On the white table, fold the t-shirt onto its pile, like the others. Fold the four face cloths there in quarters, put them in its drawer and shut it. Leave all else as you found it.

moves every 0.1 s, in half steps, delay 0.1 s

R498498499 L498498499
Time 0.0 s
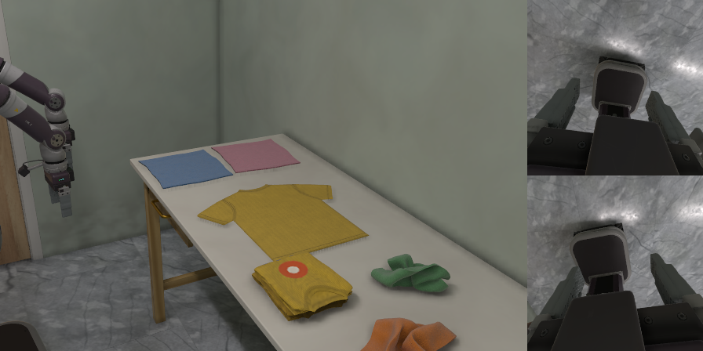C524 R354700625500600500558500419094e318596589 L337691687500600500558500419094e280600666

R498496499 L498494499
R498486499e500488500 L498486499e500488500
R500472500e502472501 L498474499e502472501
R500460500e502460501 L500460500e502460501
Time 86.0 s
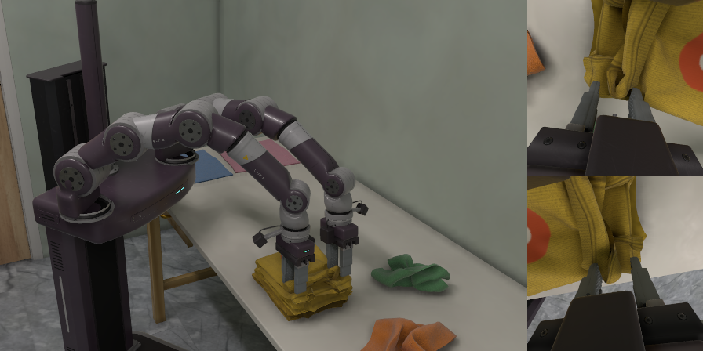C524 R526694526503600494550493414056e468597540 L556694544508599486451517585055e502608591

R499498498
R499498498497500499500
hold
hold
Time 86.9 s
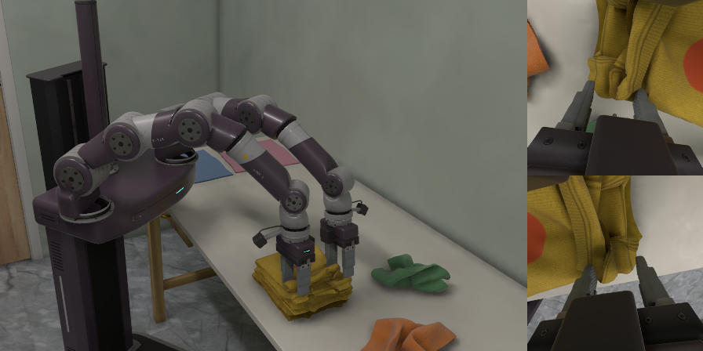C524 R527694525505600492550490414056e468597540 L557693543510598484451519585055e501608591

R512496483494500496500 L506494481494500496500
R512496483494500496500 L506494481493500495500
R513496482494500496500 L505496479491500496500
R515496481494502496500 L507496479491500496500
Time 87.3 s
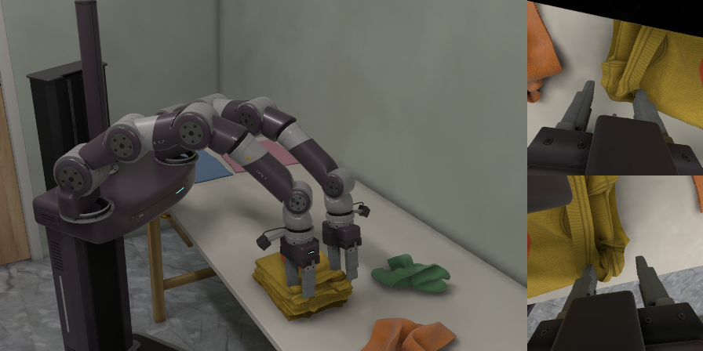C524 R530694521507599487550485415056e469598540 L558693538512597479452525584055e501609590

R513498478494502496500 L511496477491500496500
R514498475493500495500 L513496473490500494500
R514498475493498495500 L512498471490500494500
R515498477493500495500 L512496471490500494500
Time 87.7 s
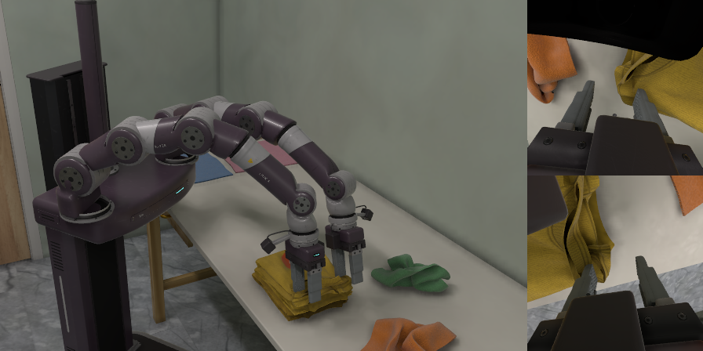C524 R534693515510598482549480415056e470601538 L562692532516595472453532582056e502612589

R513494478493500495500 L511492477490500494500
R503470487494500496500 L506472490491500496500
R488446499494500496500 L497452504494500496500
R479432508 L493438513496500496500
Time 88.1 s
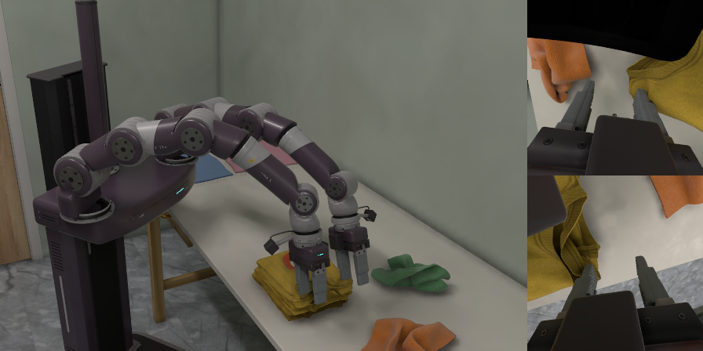C524 R535688512513597478548474416056e468598538 L563687529519592466454539580055e501609589

R479436508496500497500 L494442514496500497500
R487460505 L497464508497500499500
L499486503
R500500500
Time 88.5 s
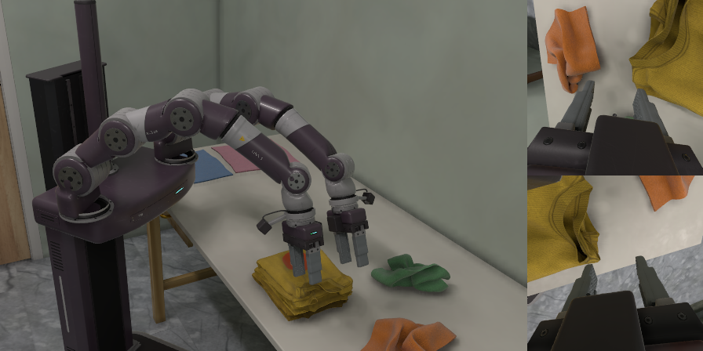C524 R532680513514596476548472417056e465591540 L563680531520591465454541579055e500603591

hold
hold
hold
R496498502 L497496504
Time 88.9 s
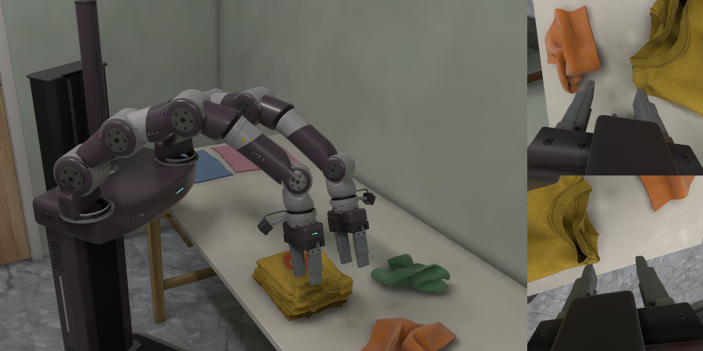C524 R533680513514596476548473417056e465591540 L563680531520591465454541579055e500603592

R497498504 L497498504
L496498502
hold
hold
hold
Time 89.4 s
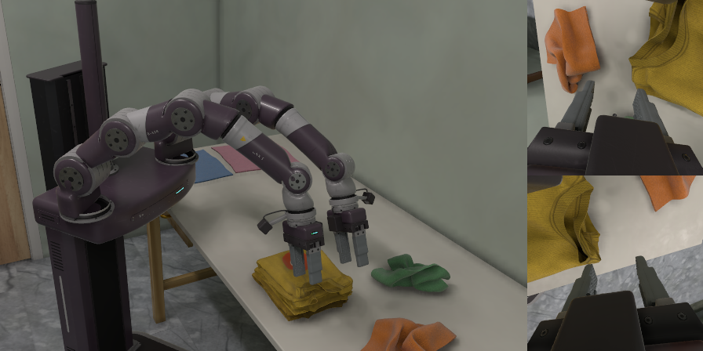C524 R532680514514596476548473417056e465591540 L562680531520591465454541579055e499602592

R488502521504500504481 L492496529504498503500
R481508543510500506463 L485494555507496505500
R479510556513500507500 L480492568508494507500
R479510556515500508481 L480492568508494507497
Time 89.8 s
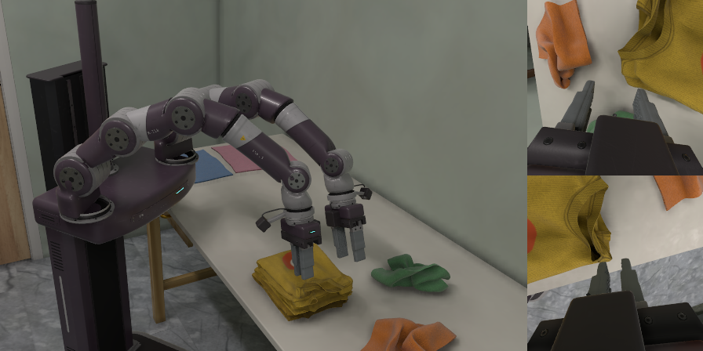C524 R530681519511597481549478416019e465590541 L561679538519593468452537579055e499598594

R480508553515500508500 L481494565510496506500
R481510547513500507500 L482494563510496506500
R487514531509500504500 L482494558510496506500
R491518513506500504500 L484494553508496507500
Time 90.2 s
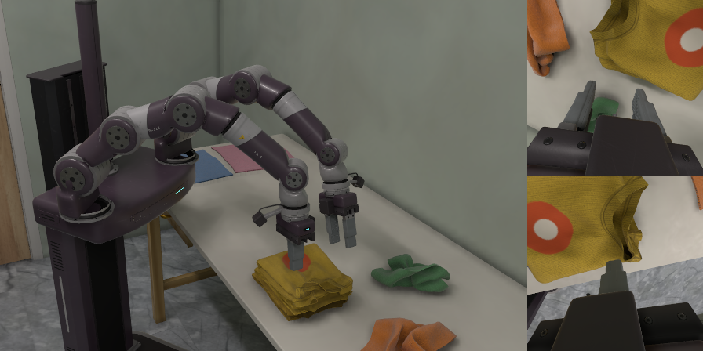C524 R526684530505599490550489414000e465590544 L557678553516595475447530580052e497589601

R496520504 L485494550507496505500
R498522501503500501500 L487494549507496505500
R498522501503500501500 L484494548507496505500
R498520501 L485494550507496505500
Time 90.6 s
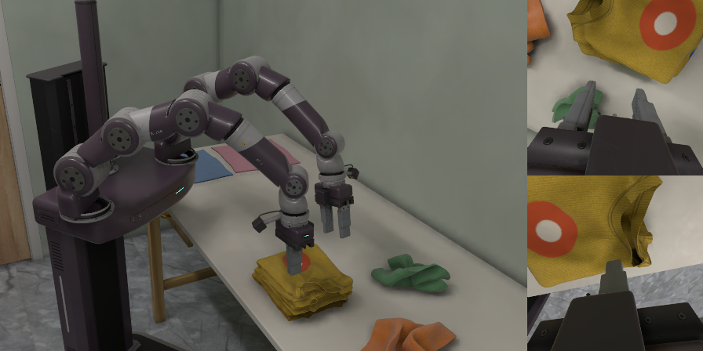C524 R526688531504600492550491414000e466592544 L555677562513597479444525579052e496586604

R499520503503500501500 L486494547507496505500
R498520501 L486494547507496505500
R502512495500500500500 L487496545507496505500
R504504487 L488494542507498505500
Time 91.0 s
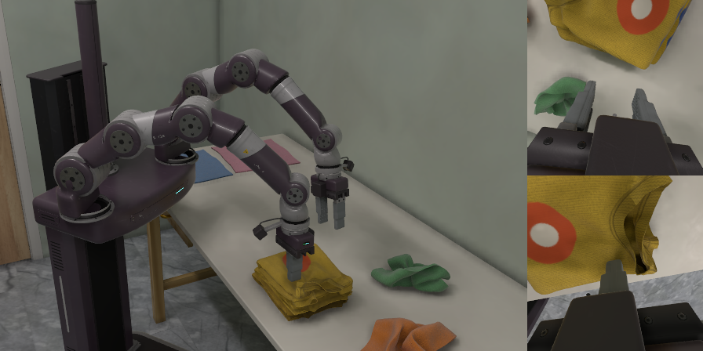C524 R527693531503600494550493414000e468596543 L552676573510598484441518578052e495582609

R505500484496500497500 L488494539506498504500
R507500483 L488494538506496504497
R508500485 L488494538506496504497
R507500483496500497500 L488496539506498504500
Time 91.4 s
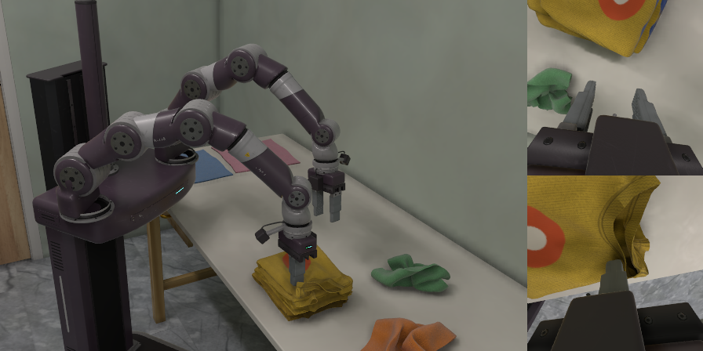C524 R528693527504600492550491414000e469598541 L550675582507599489439513578052e494579613

R507500483 L488496538506498504500
R508500485 L488494538504496504500
R508500485497500499500 L487494540504496504500
R507502483496500497500 L488494535506498504500
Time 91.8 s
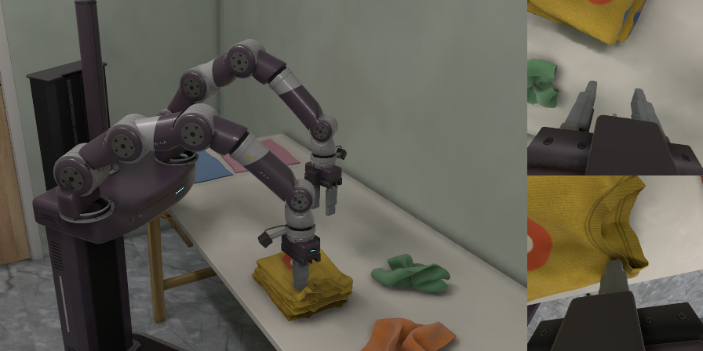C524 R530694524505599491550489414000e469599541 L548675589505600492437510577049e493578615

R506506481496500497500 L493496521
R508510480496500497500
R510512479496500496500
R510512479 L497498499
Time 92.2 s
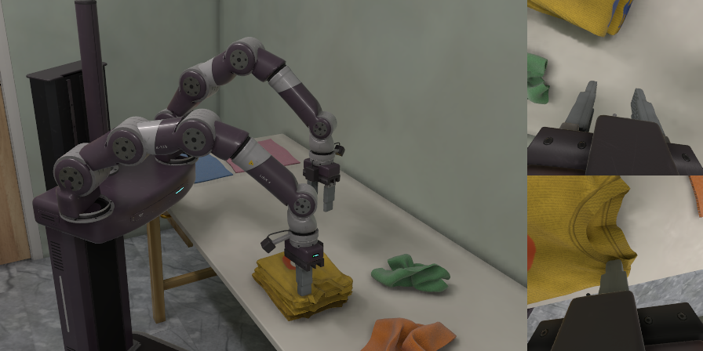C524 R532696520506599488550486414000e470602539 L547674593504600494436507577049e493577617

R508506485496500497500
R504502487
R501486488496500497500
R496470488494500496500
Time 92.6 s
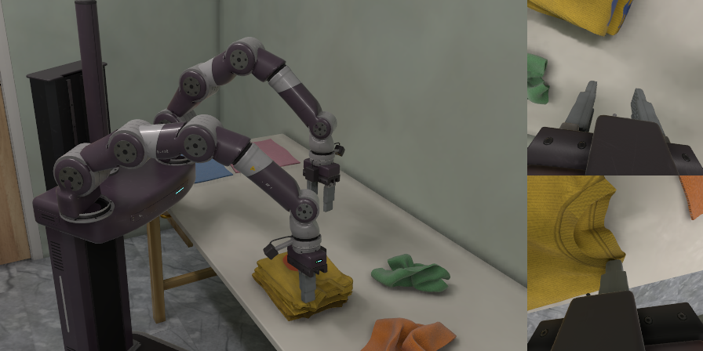C524 R534697517508599486549484415000e471605538 L547674593504600494436507577049e492577617

R494460487491500496500
R489460492493500495510
R473456505497494499508
R453452517502488504508
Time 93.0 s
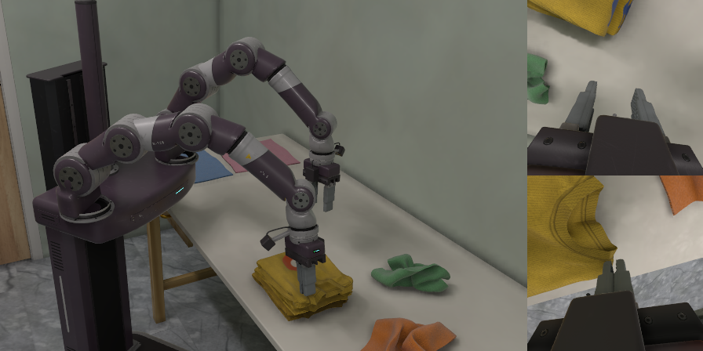C524 R533689515511598481549478416010e469598538 L547674593504600494436507577049e492577617

R443450524504484507500
R440452528506484508510
R440452528506484508500
R446456525506486508500
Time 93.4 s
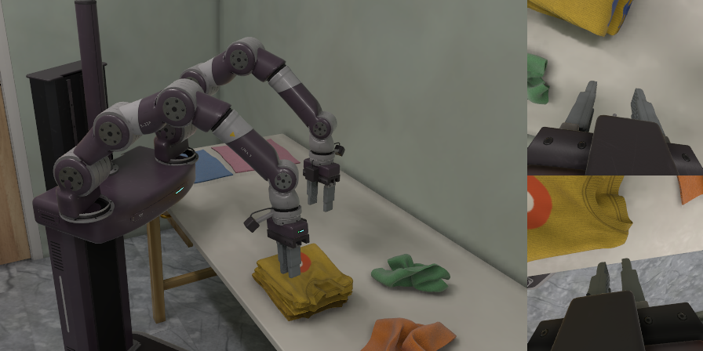C524 R521679520510598485559482421020e461585540 L547674593504600494436507577049e493577617

R463470516
R486488507502496504500
R496498502
hold
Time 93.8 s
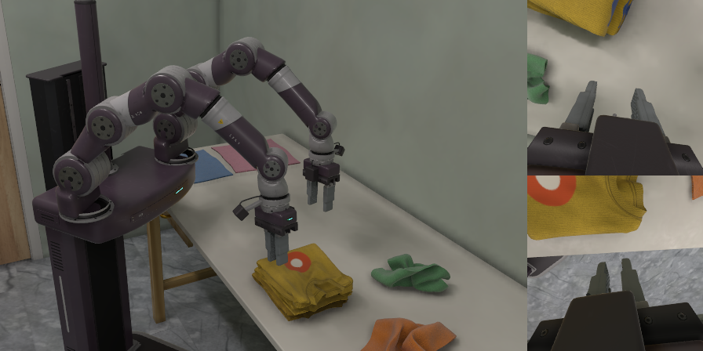C524 R516675523507599488564486424020e455579542 L547674593504600494436507577049e493577617

hold
hold
R497498499
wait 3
R498494501 L498494501
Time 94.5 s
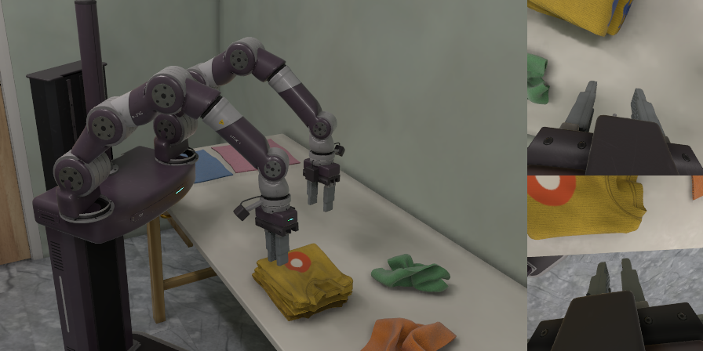C524 R516675523507599488564486424020e455579542 L547674593504600494436507577049e493577617

R497484499e502486499 L498484501e502488499
R497468499e504470498 L498468501e504470498
R497454499e504454498 L497452499e504454498
R498444501e502448499 L496444500e502448499
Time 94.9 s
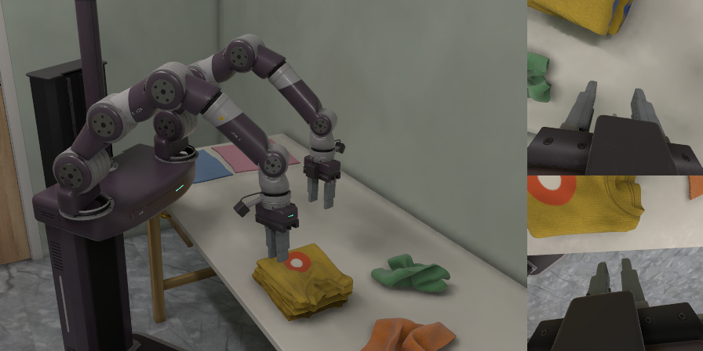C524 R516671523507599488564486424020e455575541 L547671593504600494436507577049e492573617

R498438501e500448500 L497438499e500448500
R498440501e498450501 L498440501e500450500
R497448499e500454500 L498446501e502454499
R497454499e504458498 L498456501e504458498
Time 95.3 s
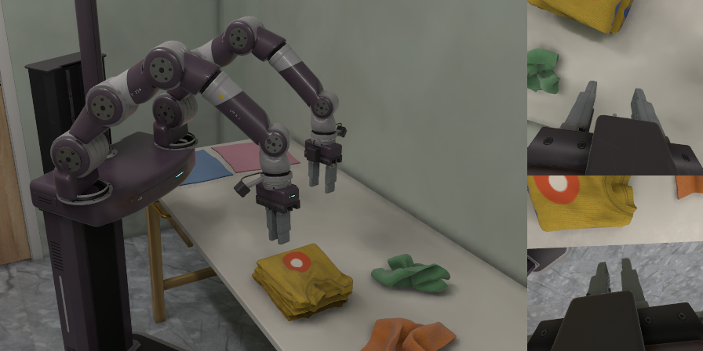C524 R516658523507599488564486424020e455562542 L547657593504600494436507577049e492559617

R498458501e504458498 L497458499e504460498
R498466501e506462499 L497466499e507462496
R498478501e506476499 L498478501e505476497
R497492499 L498492501
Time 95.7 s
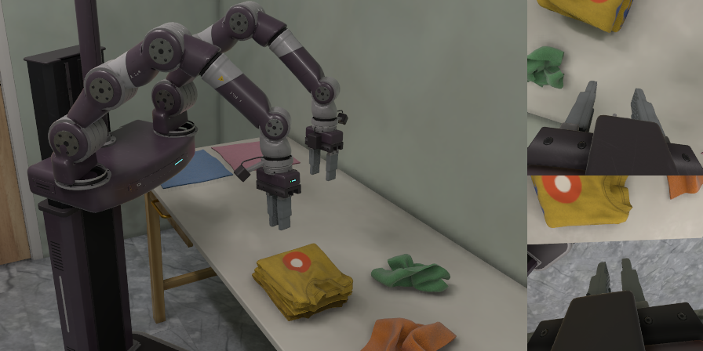C524 R516650523507599488564486424020e455555542 L547650593504600494436507577049e492553617

hold
hold
hold
hold
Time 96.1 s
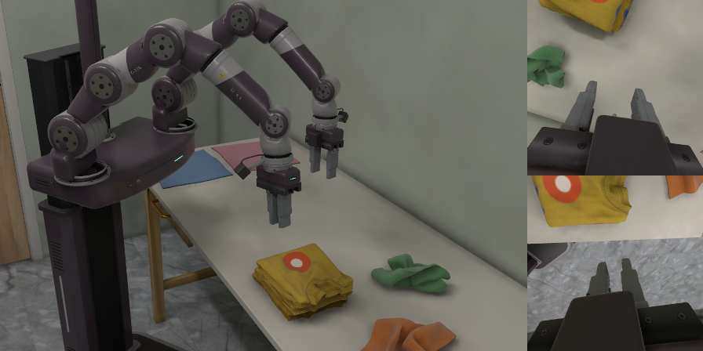C524 R516650523507599488564486424020e455554541 L547650593504600494436507577049e493552617

B500499501
B501495504
B502490508
B502485512
B503481515
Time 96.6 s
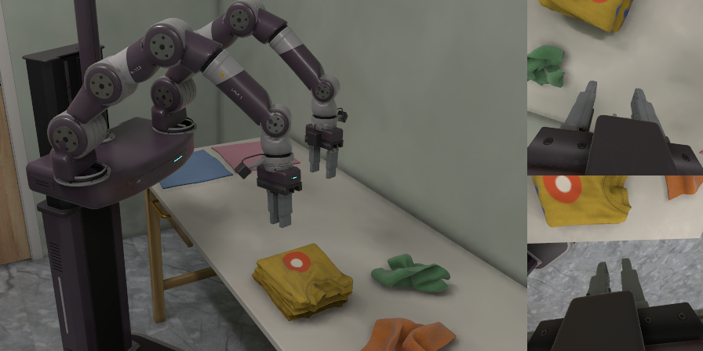C524 R516650523507599488565486425020e455554540 L547650593504600494435507576049e492552616

B504476519
B505471523
B506466527
B507462531
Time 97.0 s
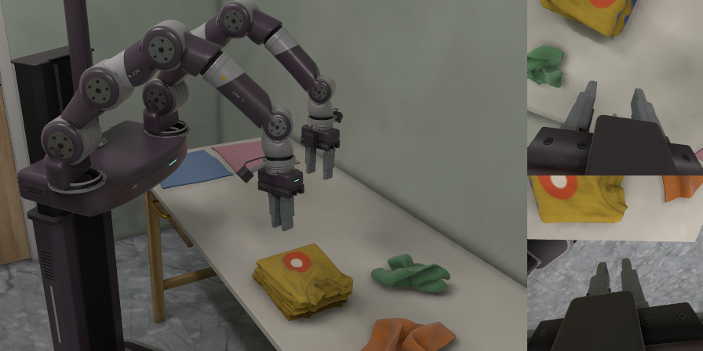C524 R517650519508599488569486429020e456554533 L544650591504600494431507572049e488552611

B508458534
B509454537
B510450541
B511447544
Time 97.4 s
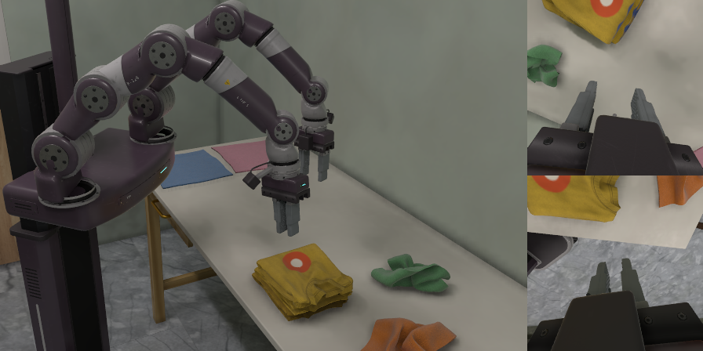C524 R521650512509599489576486437020e459554518 L539650587505600495424507564049e480552599

B511443546
B512440548
B513438551
B513436553
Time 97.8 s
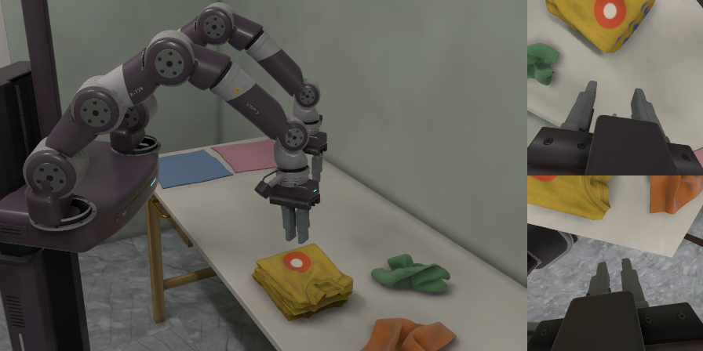C524 R525650505510599490584486447020e462554505 L535650582505600495416507554049e475552588

B513433554
B515429557
B515429558
B515427559
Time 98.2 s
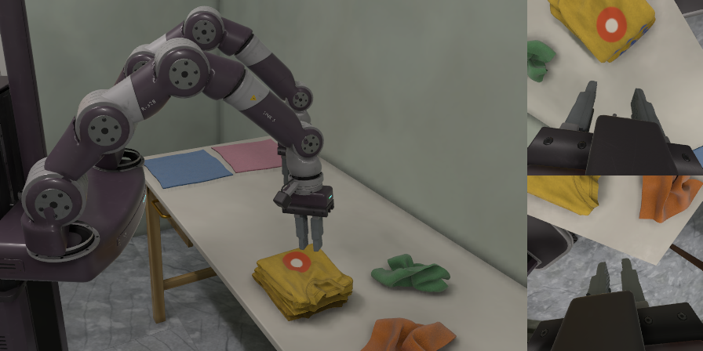C524 R532650498512599492591486461020e470554487 L529650574506600496409507540049e470552571

B516426560
B516425561
B516424562
B516425561
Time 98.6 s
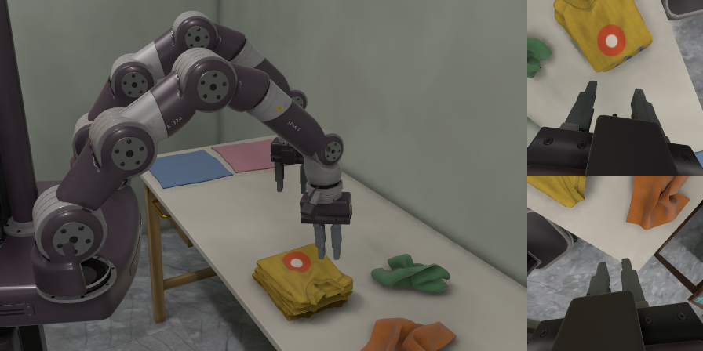C524 R542650490513599494596486478020e482554469 L525650565507600497403507523049e467552552

B516425562
B516425562
B516425560
B516427559
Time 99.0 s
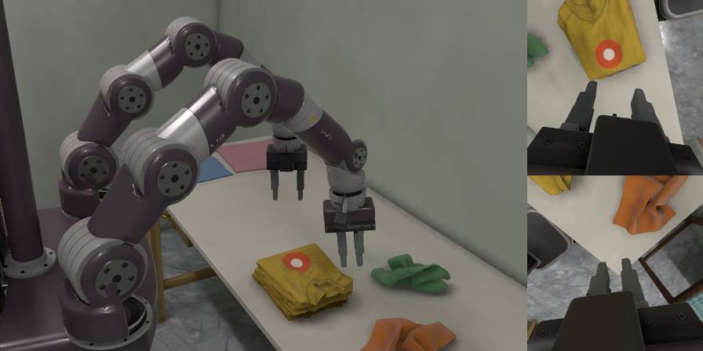C524 R554650484514599497599486498020e502554450 L522650554507600499400507503049e469552527

B515428558
B515430557
B514433555
B514435554
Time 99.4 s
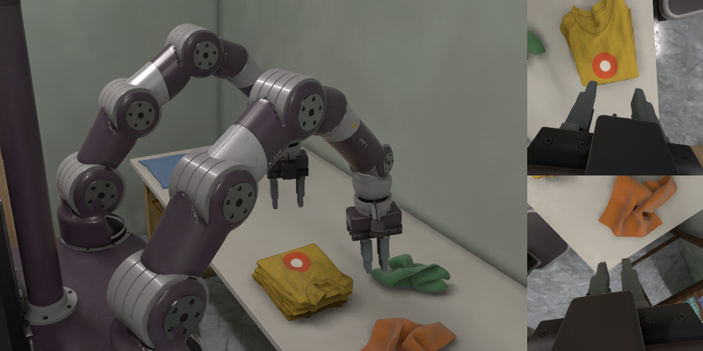C524 R564650481514599499598486512020e515554441 L522650545507600500401507488049e472552513

B512438550
B512440548
B511443546
B511447544
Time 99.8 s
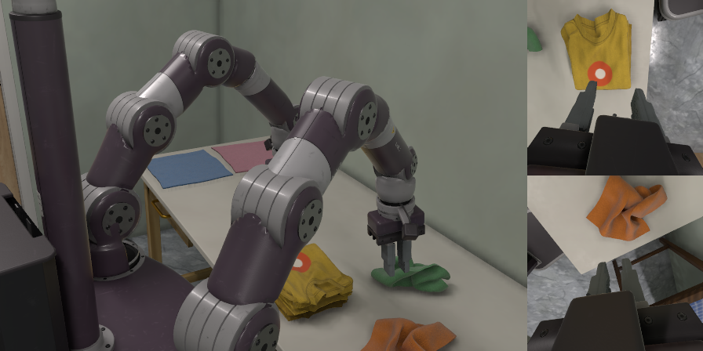C524 R575650479514599502595486529020e535554431 L523649536507600501404507472049e480552494

B510450541
B508455536
B507459533
B507463530
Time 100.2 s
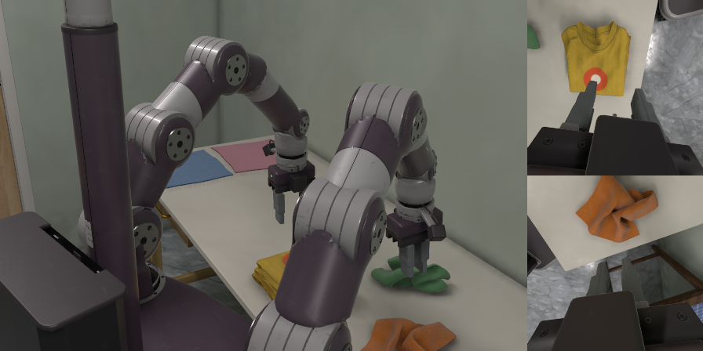C524 R582650480514599503591486539020e546554428 L525650531507600502408507462049e485552486

B506467527
B505471524
B504476519
B504481515
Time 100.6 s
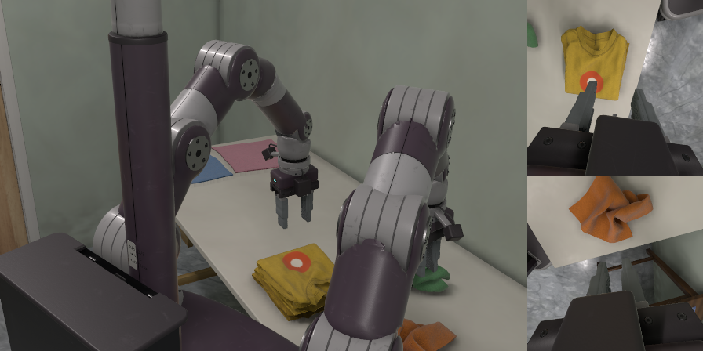C524 R588650480513599504587486547020e557554425 L526650526507600502411507454049e491552477

B503486511
B501491508
hold
hold
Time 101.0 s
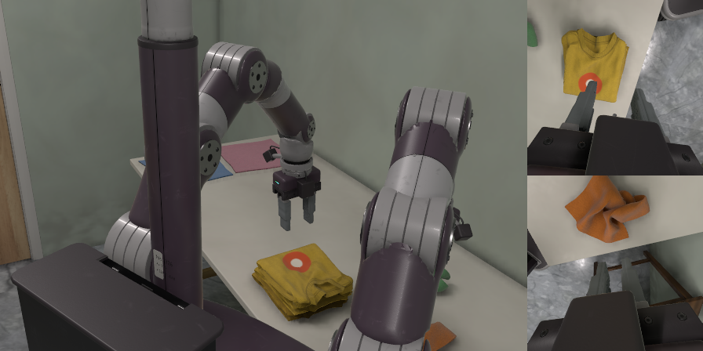C524 R590650481513599505586486549020e560554425 L527650524506600503413507451049e492552475

hold
hold
hold
hold
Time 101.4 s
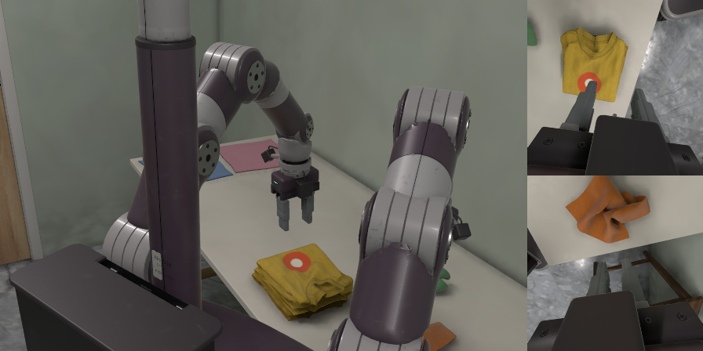C524 R589650481513599505586486549020e560554425 L526650525507600503413507451049e492552475

hold
hold
R503512498500486500500 L509512488500496500500
R509528498498472501503 L521528479500494500500
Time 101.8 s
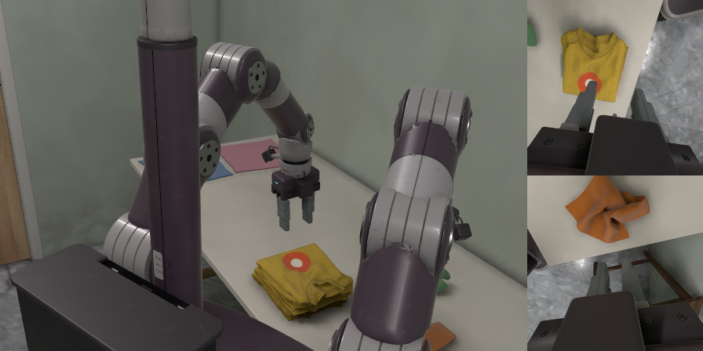C524 R589650481513599505586486549020e560554425 L526650524507600503413507451049e492552475

R512536499496464501500 L529534475498492501500
R512534499497464500500 L529534475498492501497
R509534498497464500500 L526534475501492502500
R508532497498466501500 L525532473501492502500
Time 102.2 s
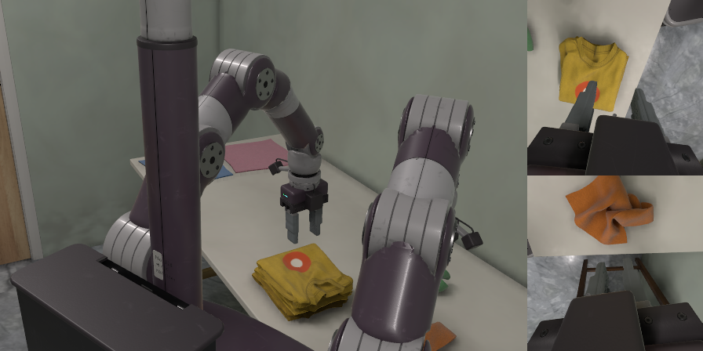C524 R592657481511599505570488570023e563558427 L532657520505600502416506446046e498556475

R508532497498466501500 L525532473500492500500
R510532497497466500503 L526534475500492500500
R512534499497466500500 L527534477498492501500
R510534500498464501500 L526532478498492501497
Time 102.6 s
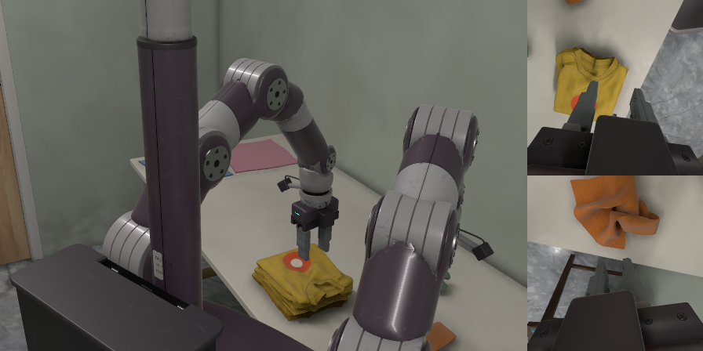C524 R594665481509599506550491586026e566563430 L538665515504600502419505441046e504560475

R508534497498464501500 L526532475500492500500
R508532497497466500500 L526532475500492500500
R509532498497466500500 L526532475500492500500
R510532500497466500503 L525534476500492500500
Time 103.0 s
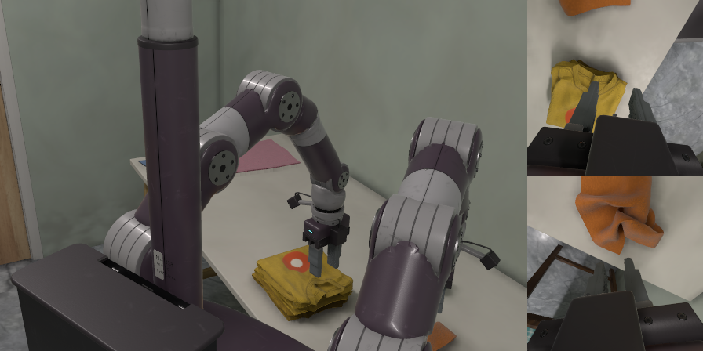C524 R595671481507600506529493595026e568567431 L543671511503600502423504437043e508563475

R510534497498466501500 L526534475500492500500
R510534497498464501500 L526534475500492500497
R509532498498464501500 L526532475500492500500
R509532498497466500500 L525532476499492498497
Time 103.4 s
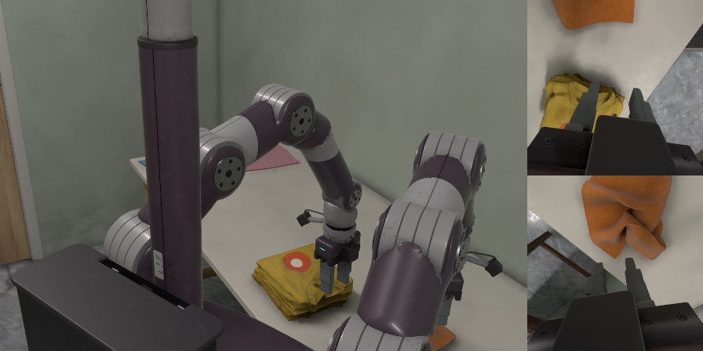C524 R598680481504600505500495600029e572575434 L549680505502600502427503432040e515570473

R509534498497466500500 L525534476498492501500
R509534498497466500504 L525534476498492501500
R509532498498466501500 L526532478500492500500
R508532497498466501504 L527532477500492500500
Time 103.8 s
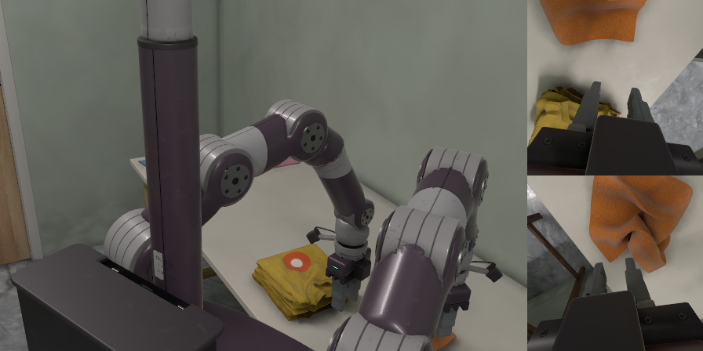C524 R600687481503600503478497597030e574580436 L554687501501600501431501428039e519576472

R508532497497466500500 L526532475500492500500
R510534497497466500500 L526532475500492500497
R509532498498466501500 L525532476500492500500
R509532498498466501500 L525532476500492500500
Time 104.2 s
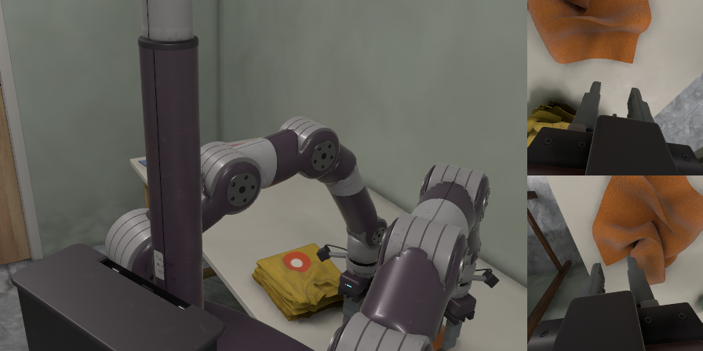C524 R602694481501600502454499589034e576587437 L560694496500600501436501424036e524582470

R509532498499466498500 L525534476500492500500
R509530498499468498500 L523530477499492498500
R504518499500480500500 L514518485
R502506499500492500500 L504506495
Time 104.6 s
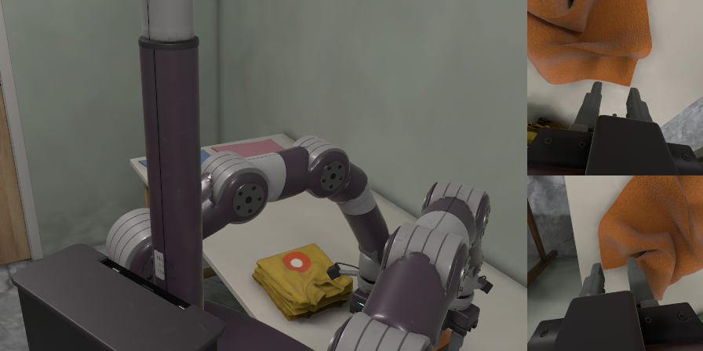C524 R604701480500600500433500574034e578595438 L566701491500600500440500420036e528590468

R499498498 L499498498500500500500
L497498500
hold
hold
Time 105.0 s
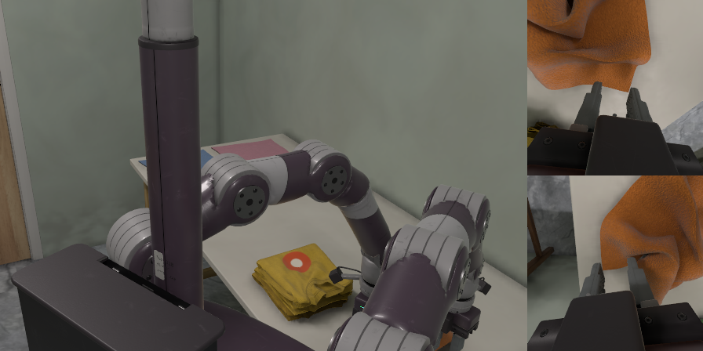C524 R605702480500600500430500572034e579596438 L567702491500600500441500419036e529591468

hold
R497498500 L498498501
R498498501
R498498501
hold
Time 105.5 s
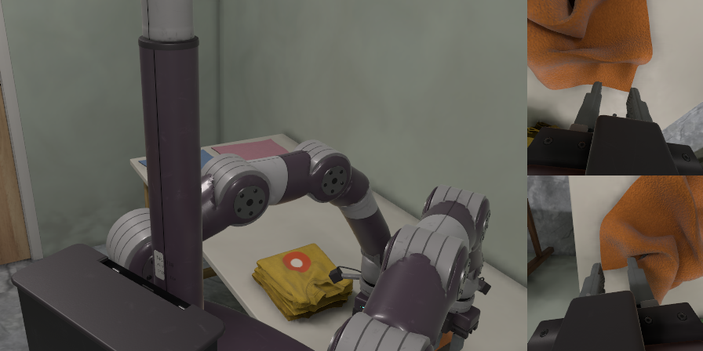C524 R605702481500600500430500572034e579596438 L567702491500600500441500419036e529591468

hold
R498510497 L498510497
R499522496 L495522496
R502528496 L494528495
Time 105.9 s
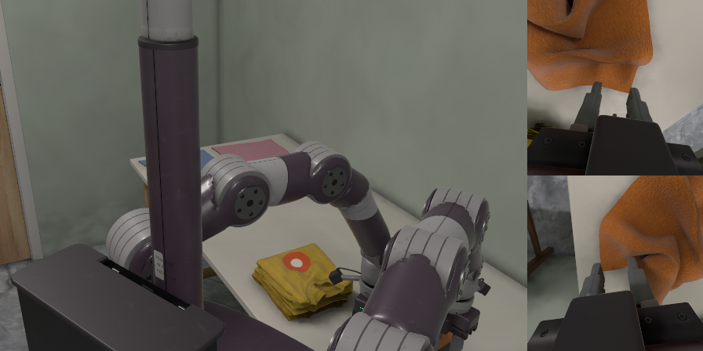C524 R604704480500600500430500572034e579597438 L567704491500600500441500419036e529592468

R503524498 L496526495
R500520497 L496522495
R499516498 L496518498
R499516498 L496514498
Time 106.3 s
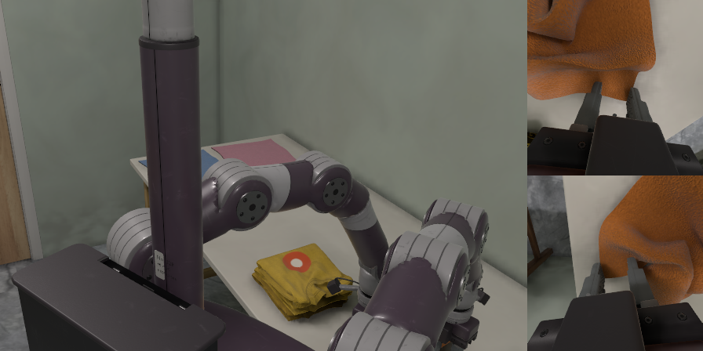C524 R605710480500600500431500572034e579603439 L566710490500600500441500419036e530597468

R499512498 L499512498
R499508498 L499508498500500500497
L499506498500500500496
hold
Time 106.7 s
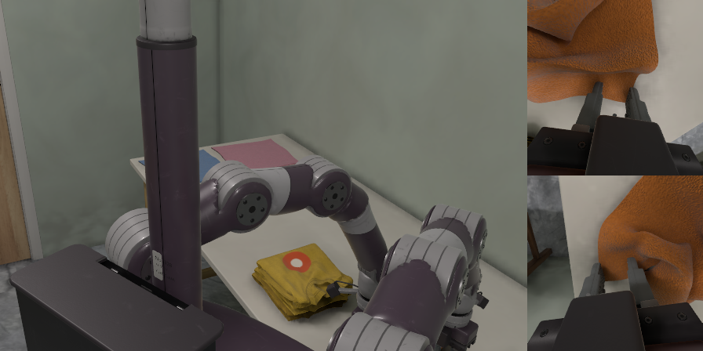C524 R605711480500600500430500572034e579604439 L566711490500600500441500419033e530598468

L497506500500500500503
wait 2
R499502498500500500496 L497506500498500501497
R496502501 L498506501
R494502502499500498493 L498506501500500500493
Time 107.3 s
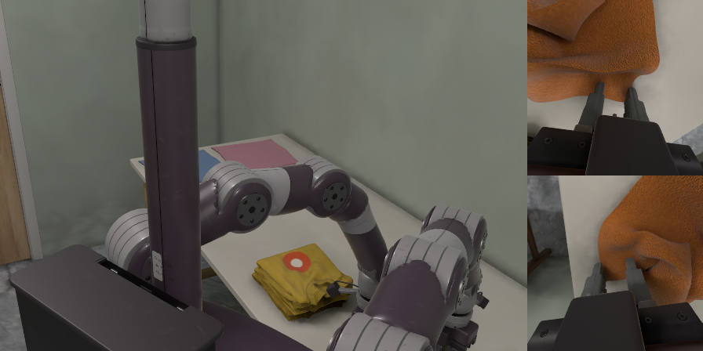C524 R605711480500600501430499572031e580605439 L566711490500600500441500419030e530598468

R494502502 L500506503
R494502502500500500493 L500504503498500501494
R494502502 L501506504
R494502502500500500494 L500506503501500502493
